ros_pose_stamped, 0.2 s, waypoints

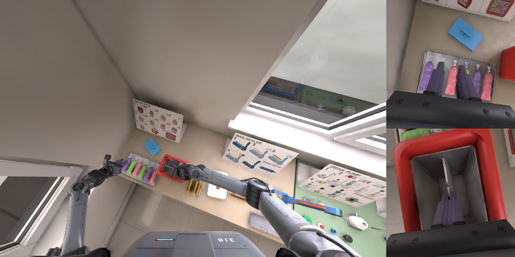R 279 128 168, 16 43 -89, 94 -34 0, 2. L 322 469 209, 50 -18 -85, -34 -94 0, 26. Base. Head 0 69. Camera 216 0 1103, 36 0 -93, 0 -100 0
right_pose: {position: {x: 0.2790, y: 0.1278, z: 0.1683}, orientation: {x: -0.796, y: -0.558, z: -0.193, w: 0.134}}
right_gripper: {position: 0.0021}
left_pose: {position: {x: 0.3218, y: 0.4689, z: 0.2085}, orientation: {x: 0.947, y: -0.165, z: 0.271, w: 0.048}}
left_gripper: {position: 0.0258}
base: {forward: 0.0000, left: 0.0000, turn_left: 0.000}
head: {pan: 0.001, tilt: 1.199}

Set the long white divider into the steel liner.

right_pose: {position: {x: 0.2789, y: 0.1278, z: 0.1674}, orientation: {x: -0.796, y: -0.558, z: -0.192, w: 0.134}}
right_gripper: {position: 0.0261}
left_pose: {position: {x: 0.3215, y: 0.4688, z: 0.2084}, orientation: {x: 0.947, y: -0.165, z: 0.271, w: 0.048}}
